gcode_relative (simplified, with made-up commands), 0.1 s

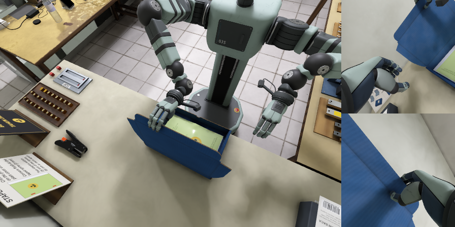R 669 -58 1094, 91 -2 -41, 41 0 91, 16, tips 14 29 101, 18 58 104, 4 59 103, -10 60 102. L 486 237 1025, 47 -5 -88, -88 10 -47, 31, tips 13 -17 104, 18 -61 105, 3 -61 105, -10 -62 102. Base. Camera 832 114 1606, -39 -28 -87, -48 87 -6

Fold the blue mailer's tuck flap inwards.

T1 G91 G1 X-0.6 Y-0.4 Z-0.1 A0.0 B-1.9 C0.0 S0.0
T1 M100 (index) 0.1 -1.7 0.1
T1 M100 (middle) 0.0 -2.5 0.2
T1 M100 (ring) 0.0 -3.8 0.0
T2 G91 G1 X0.0 Y0.0 Z0.0 A0.0 B0.0 C0.0 S31.8
